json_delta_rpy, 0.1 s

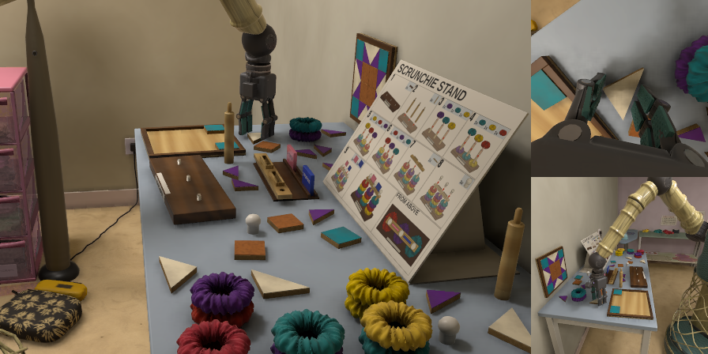R 836 -304 25, 0 0 -100, 7 -100 0, 55. Base. Camera -401 -1176 474, 77 52 -36, 57 -82 3

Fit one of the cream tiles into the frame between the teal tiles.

{}
